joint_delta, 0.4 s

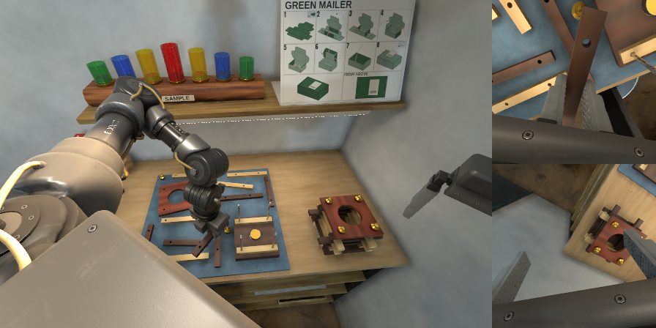R joints 147 19 -126 126 -48 36 -156, 404 -157 468, 0 0 -100, 19 98 0, 110. L joints 86 45 -122 137 -66 -27 -6, 316 291 139, 0 0 -100, -5 -100 0, 19. Torso joints 925. Base. Head 32 46. Camera 119 42 762, 59 37 -72, 53 -85 0

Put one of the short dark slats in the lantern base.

L557473533468483590691492 B500500500
